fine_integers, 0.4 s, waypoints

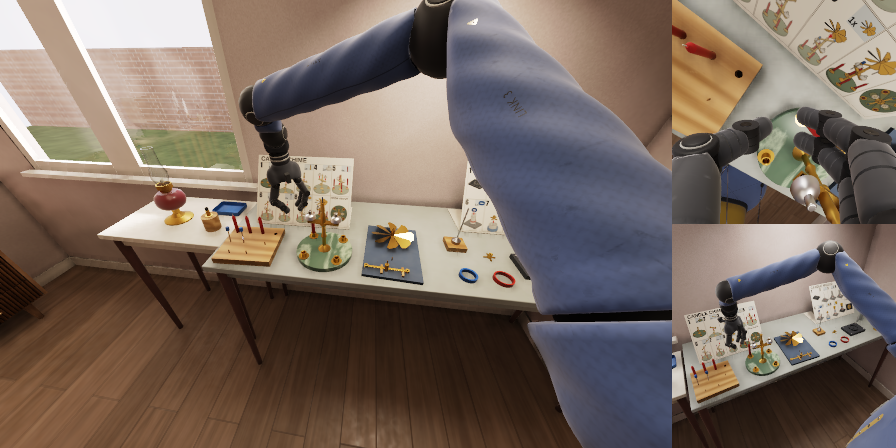R 870 56 963, 11 -10 -99, 35 -93 13, 24, tips 0 -24 176, 15 23 178, -15 22 178. Base. Head -7 34. Camera 144 -13 1376, 82 -10 -57, -12 -99 0
86977,5614,96328,29739,5442,1448,2421,0,-2422,17604,1517,2281,17808,-1517,2217,17779,0,0,0,-1247,6000

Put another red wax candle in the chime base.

89662,18810,94371,29834,5570,1305,2418,0,-2435,17603,1517,2257,17772,-1517,2187,17796,-3,-4,-2,-1239,5998
